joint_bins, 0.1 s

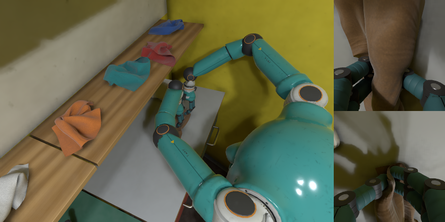R joints 110 59 -113 87 115 -51 -149, 543 -206 844, 2 16 -99, -99 -12 -4, 0, tips 0 -8 146, 12 9 147, -12 9 148. L joints 98 6 -69 49 -105 92 70, 526 -92 851, 1 9 -100, 99 15 2, 0, tips 0 8 146, 12 -11 146, -12 -7 148. Torso joints 452. Base. Camera 50 418 1659, 50 -49 -71, -75 -66 -7

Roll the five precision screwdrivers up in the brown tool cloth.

129 126 127 127 126 127 130 0 128 128 128 128 128 128 128 128 128 126 131 129 131 128 125 128 0 128 128 128 128 128 128 128 128 128 128 128 128 128
